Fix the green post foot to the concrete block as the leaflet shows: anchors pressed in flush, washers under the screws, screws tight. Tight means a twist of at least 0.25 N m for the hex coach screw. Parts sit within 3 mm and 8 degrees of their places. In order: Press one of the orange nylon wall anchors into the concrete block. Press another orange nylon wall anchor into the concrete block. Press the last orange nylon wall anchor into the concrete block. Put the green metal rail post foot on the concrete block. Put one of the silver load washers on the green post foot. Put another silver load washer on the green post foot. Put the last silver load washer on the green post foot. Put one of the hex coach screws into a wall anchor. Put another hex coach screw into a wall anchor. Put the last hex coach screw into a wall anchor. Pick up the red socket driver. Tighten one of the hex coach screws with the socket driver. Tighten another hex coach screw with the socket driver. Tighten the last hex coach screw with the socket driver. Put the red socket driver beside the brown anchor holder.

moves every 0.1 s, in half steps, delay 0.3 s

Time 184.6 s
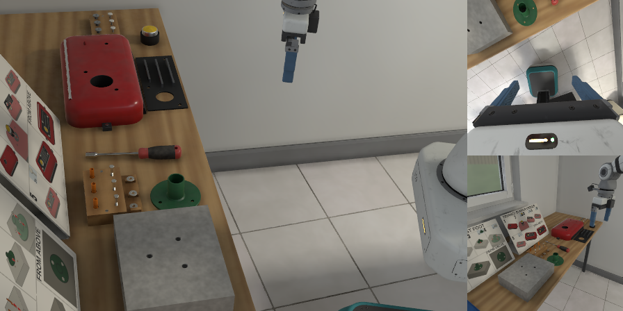C539 R538681554500600500509500600110e621587530

hold
B503500502
B511500508
B522500516
B532501526
B540501535
R498500498 B546502541
B547502544
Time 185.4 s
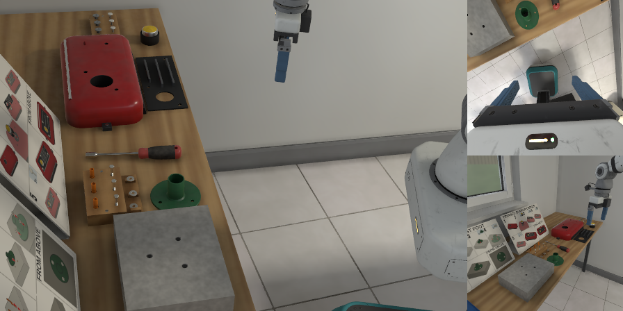C539 R532681552500600500508500600110e617587530

B545503545
B538503540
R504498501 B530504530
B519505518
R503498503
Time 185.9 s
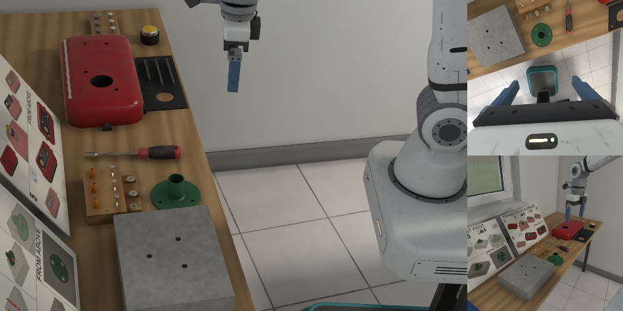C539 R506681540500600500497500600110e595587527

hold
hold
hold
hold
hold
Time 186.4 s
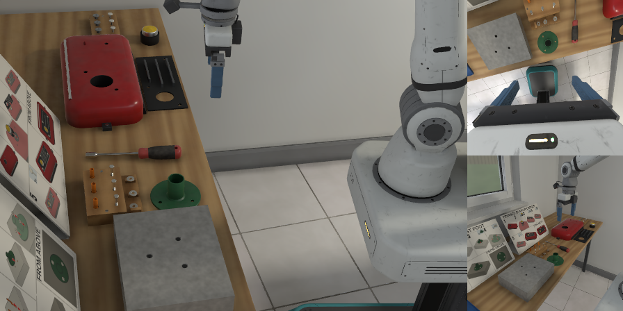C539 R500681535500600500492500600110e586587526

R488506499500498500470 B500500500
R468516497
R442530495500494500500
R426540494500492500500
R414546491500492500500
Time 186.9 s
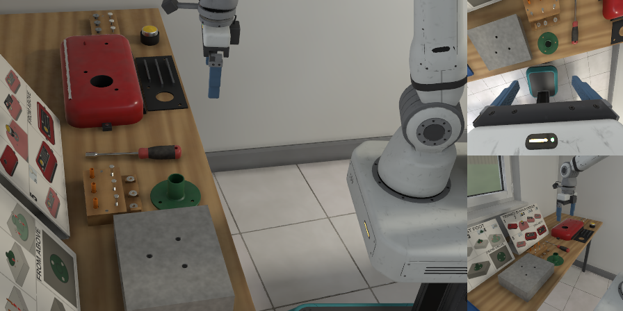C539 R498681535500600500491500600105e585587526

R406550490500492500500
R406548492500492500500
R408548492500490502500
R408552492500490502500
R410556492500492502500
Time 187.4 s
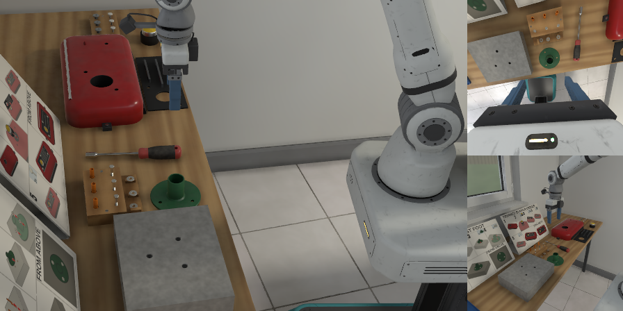C539 R477692533500600500485500599080e565594527

R415564494500494500500
R424572494500494500500
R436584494500494502500
R448590495
R462592496500498502500
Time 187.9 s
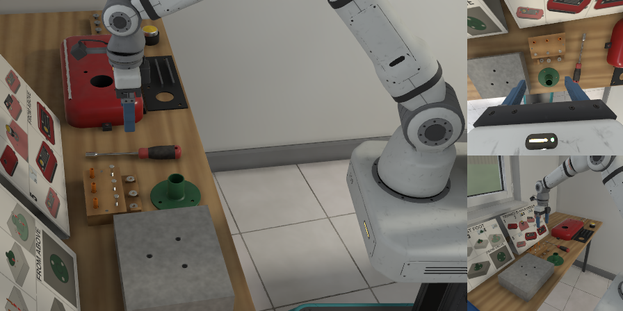C539 R455707531501600500478500598080e543608527

R472588498
R482570498
R488548499
R496522499
hold
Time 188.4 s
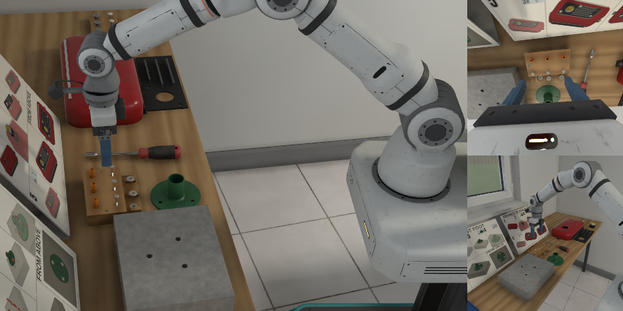C539 R445727530501600500476500597080e527624527

R500498500
hold
hold
R493512503500500500460
R487524503500500500460
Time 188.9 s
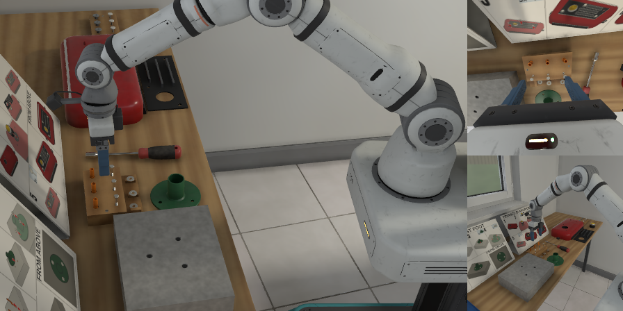C539 R443734530500600500476500597080e524628527

R479536504500498500460
R477542501500498500460
R479542502500500500462
R483544502
R487540501
R494538501
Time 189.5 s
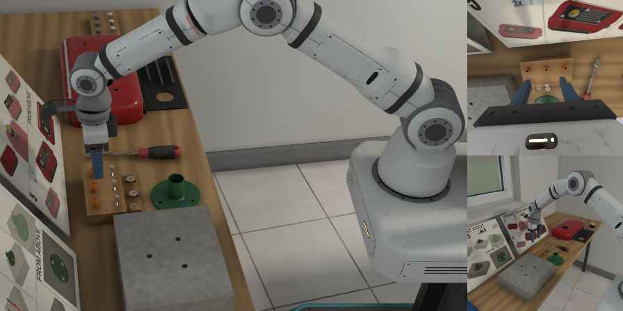C539 R440740530500600500475500597054e521634527

R498532500
R502528500
R500516500
hold
R500500500
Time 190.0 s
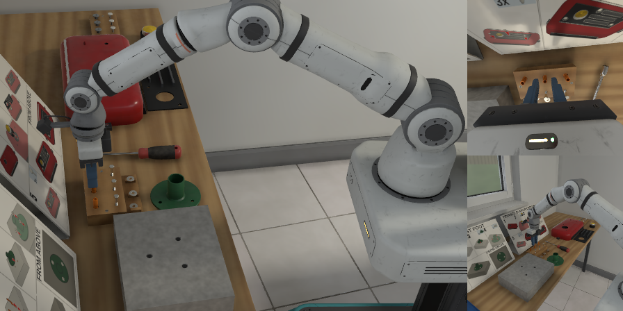C539 R437750531501600500475500597025e516642527

hold
hold
R500500500500500500475
hold
hold
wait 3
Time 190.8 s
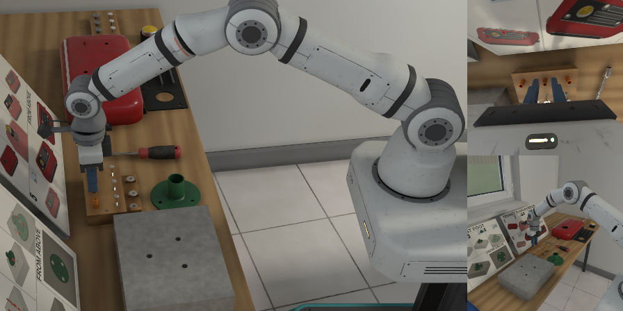C539 R437752531500600500475500597021e516644527

R502490500
R502472500
R502444498
R503418497
R514414481
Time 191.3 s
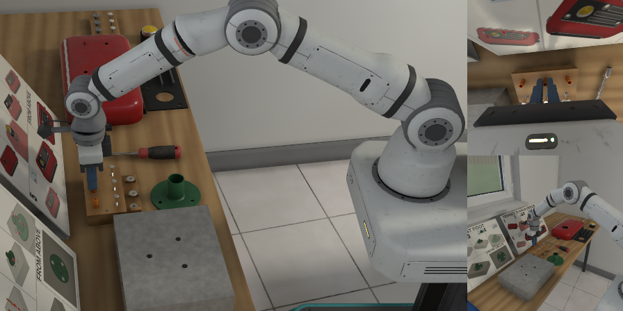C539 R437752531500600500475500597008e516643527

R532430456
R550454429
R560474413
R565486408
R568490406
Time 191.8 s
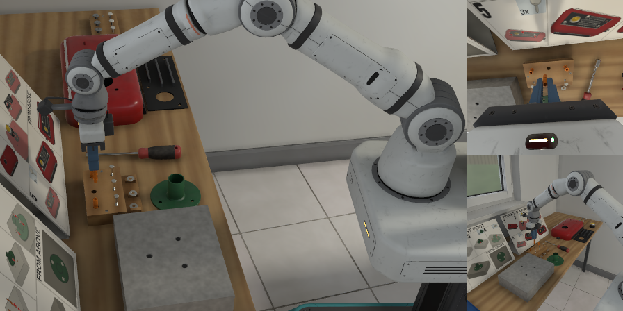C539 R440735527500600500475500597008e522631525

R568490406
R568490406
R566490406500498500500
R566490406
R562496411
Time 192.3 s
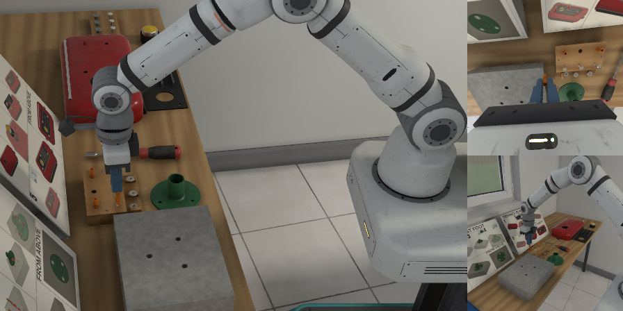C539 R456731504500600500475500597008e533619514

R553508426
R536522448498500500500
R518534473
R506532491
hold
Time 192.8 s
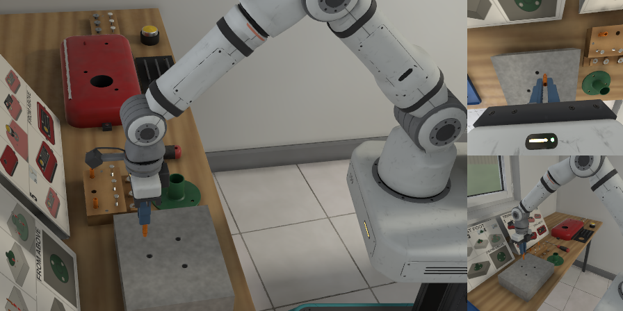C539 R472730482499600501474499597008e541612503

hold
hold
hold
R498500500
R497502497502500502500
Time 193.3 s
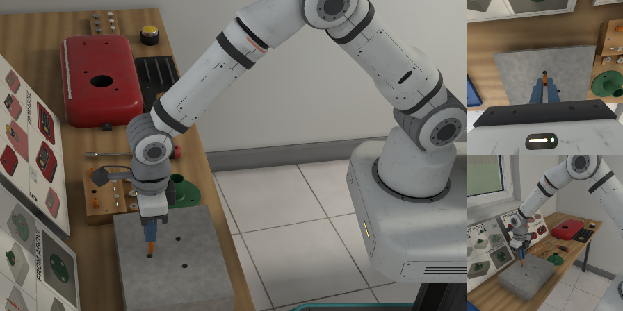C539 R474735478500600500474500597008e540614501

R497508497
R498516500
R500524502
R500530500
R500536500
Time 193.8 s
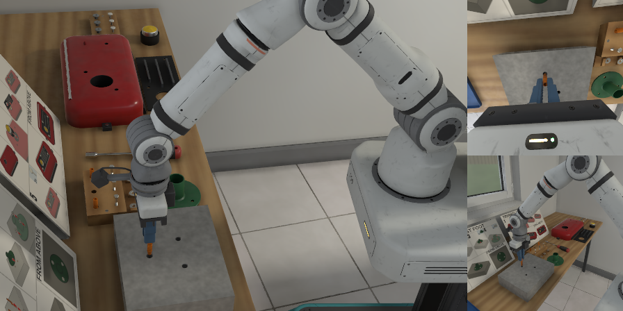C539 R473736478499600500474499597008e540614500

R500540500
R500538500
R500532500
R500518500
hold
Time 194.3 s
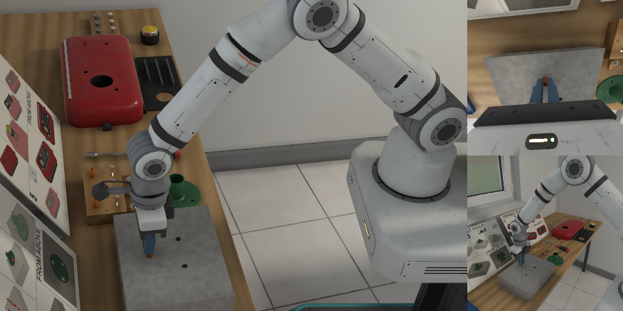C539 R473744478499600500474499597008e536618499

hold
hold
hold
R500500500500500500510
R500500500500500500508
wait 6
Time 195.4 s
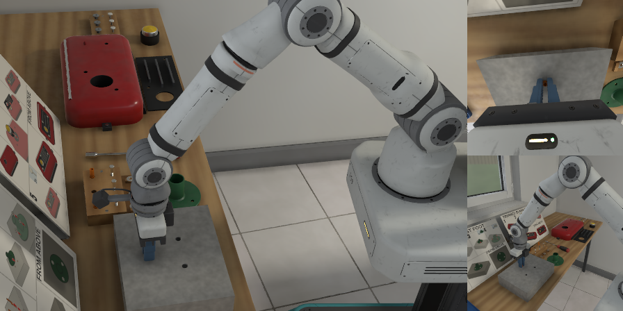C539 R473748478499600500474499597008e534621498

R502498500
R502492500
R500484500
hold
hold
hold
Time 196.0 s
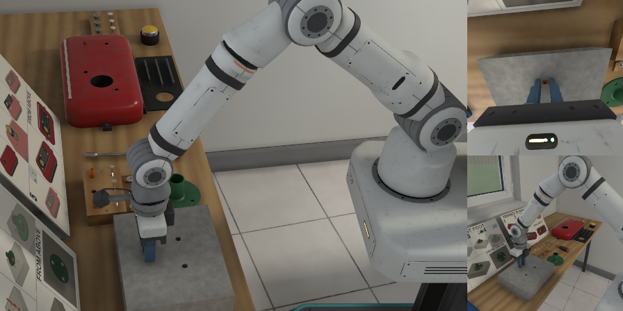C539 R473748478499600500474499597016e535620498

R500500500500500500483
hold
hold
hold
hold
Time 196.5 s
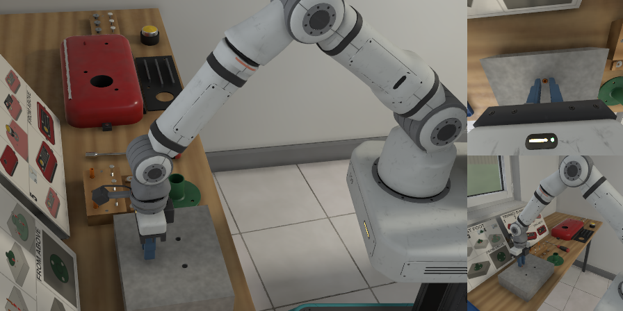C539 R473746478498600500474499597016e535620499

hold
R502504500
R502514500
R500522500
R498524500
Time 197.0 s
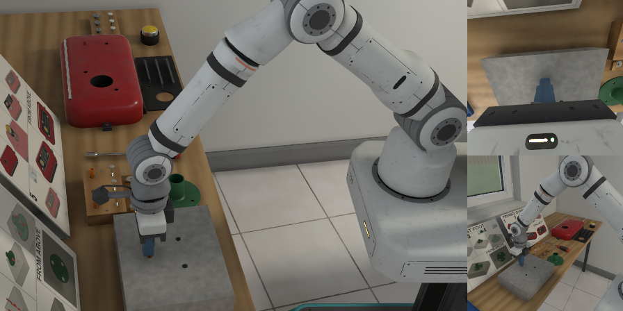C539 R473746478498600500474499597000e535620498

R498520500
hold
hold
R498502500
R498484502
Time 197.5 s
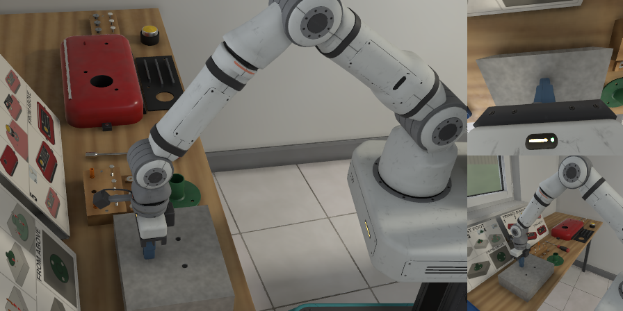C539 R474748478498600500474499597000e534621498

R492462508
R485448521
R463464547
R442488569500500500525
R430504587
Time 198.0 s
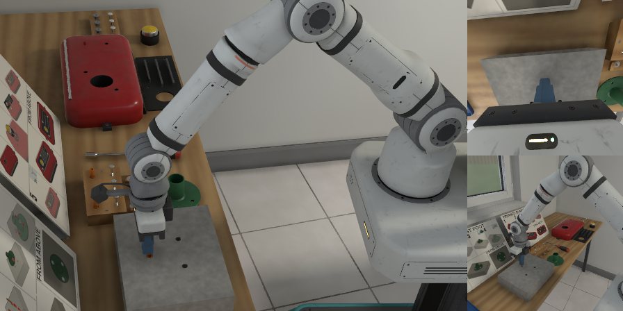C539 R472744479499600500474499597000e535619499

R427506590
R427506590500500500500
R427508590
R427508589
R433510584
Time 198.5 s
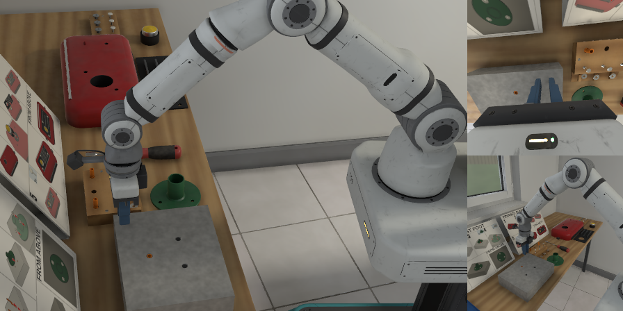C539 R459742495499600500474500597015e530622509

R447524564
R467540540
R486548517
R495542505
R500526500
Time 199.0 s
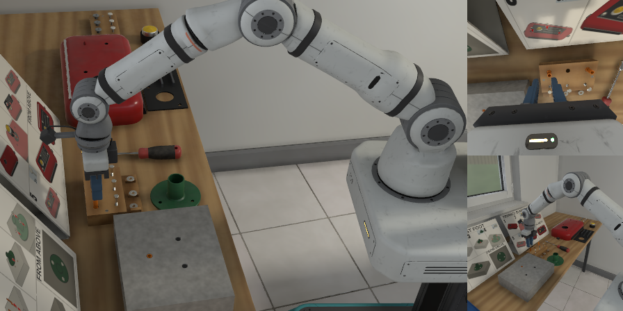C539 R441746517499600500474500597025e521634520

hold
hold
hold
hold
R500500500500500500475
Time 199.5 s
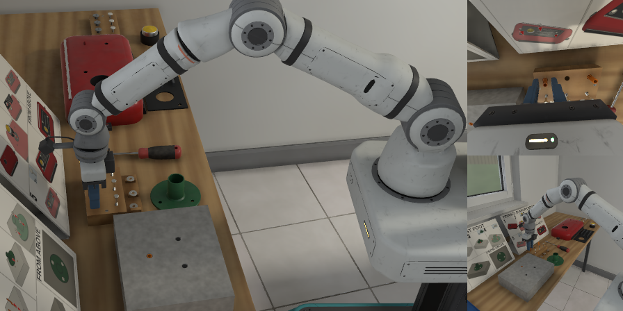C539 R440753518499600500474499597025e517640521

hold
hold
hold
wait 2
R502490500
R502474500
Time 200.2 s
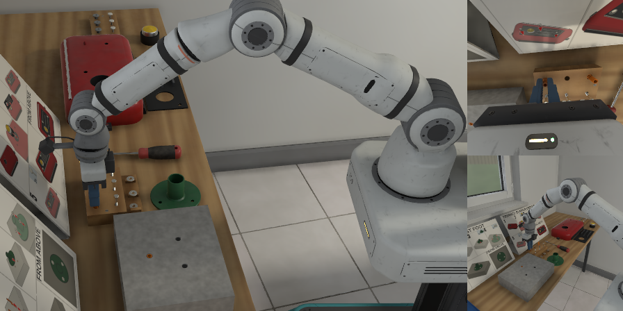C539 R440753518499600500474499597009e517640521

R502450500
R502426498
R513418488
R531426472
R553448452
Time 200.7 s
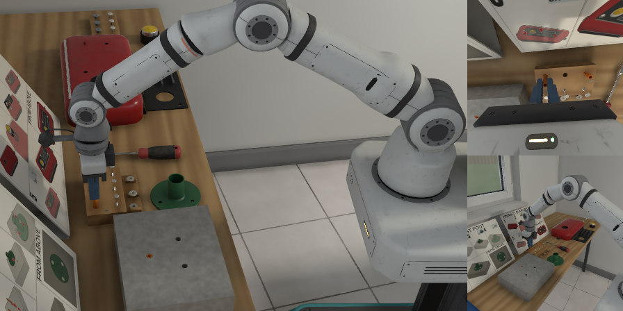C539 R440746518499600500474499597008e519637521

R569470437
R579486429
R581492428
R581492428
R579492429
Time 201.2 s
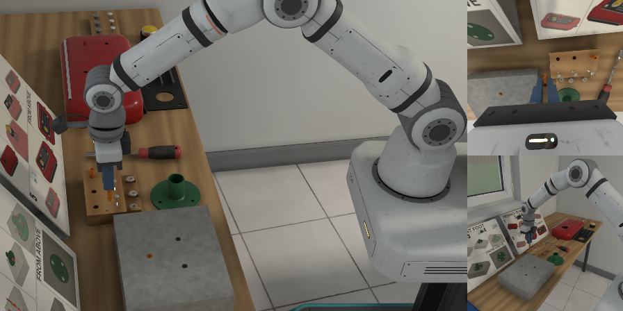C539 R449733510498600500474499597008e529623517

R579492427
R581492428
R581490428
R579490429
R571498436
